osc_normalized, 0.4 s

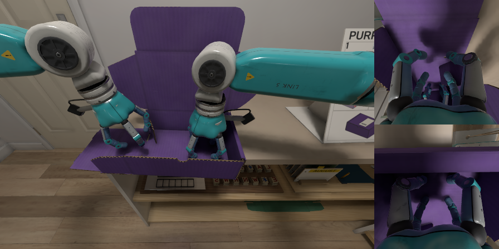R 395 -46 15, 0 0 -100, -66 75 1, 54, tips 0 -33 123, 33 0 123, 0 34 123, -33 0 123. L 406 138 49, 8 -22 -97, 75 65 -9, 53, tips 0 33 123, 33 0 123, 0 -33 123, -31 0 123. Base. Head 0 41. Camera 159 0 306, 75 0 -66, 0 -100 0

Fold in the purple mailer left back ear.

[0.000, 0.000, 0.000, 0.000, 0.000, 0.000, 0.18, 0.000, 0.000, 0.000, 0.000, 0.000, 0.000, 0.000, -0.007, -0.004, 0.000, 0.000, 0.000, 0.123, -0.215, -0.008, 0.053, -0.094, 0.013, 0.16, 0.000, 0.000, 0.000, 0.000, 0.000, 0.000, 0.000, 0.000, 0.000, -0.002, 0.000, -0.007, 0.000, 0.000, 0.000, 0.000, 0.000]
